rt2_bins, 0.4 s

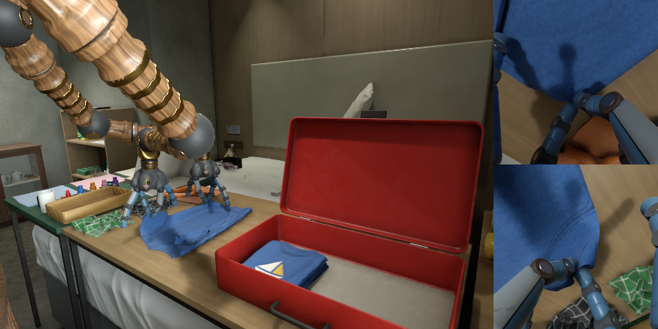R 427 351 69, -3 11 -99, -31 94 12, 0, tips 0 -9 180, 116 0 177, 0 11 180, -115 0 177. L 702 415 41, 0 0 -100, -95 -31 0, 0, tips 0 9 179, 116 0 177, 0 -10 179, -116 0 177. Base. Camera 54 -756 502, 58 78 -23, 79 -61 -4

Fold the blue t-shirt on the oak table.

0 132 114 145 141 133 128 255 128 128 128 128 128 128 128 128 128 128 128 128 131 123 134 127 127 128 255 128 128 128 128 128 128 128 128 128 128 128 128 128 128 128
